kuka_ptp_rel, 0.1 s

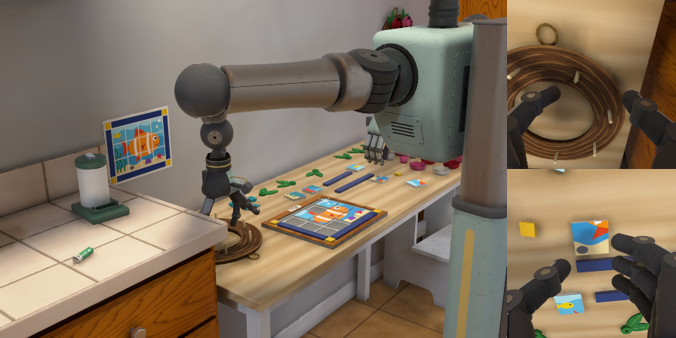R joints 102 61 -121 106 -69 0 37, 480 -366 803, 0 1 -100, -11 99 1, 39, tips 0 -30 144, 23 27 146, 0 27 146, -23 28 147. L joints 109 78 -124 125 -74 -5 52, 379 385 821, 1 -2 -100, -12 99 -2, 60, tips 0 39 145, 23 -101 131, 0 -38 147, -23 -102 129. Torso joints 674. Base. Camera -686 1192 1410, 72 -62 -32, -66 -75 -3

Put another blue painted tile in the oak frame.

R: PTP_REL {A1 -1.66, A2 -0.38, A3 -0.22, A4 -0.75, A5 1.49, A6 -0.84, A7 -0.36}
R: GRIP(39.4)
L: GRIP(59.8)
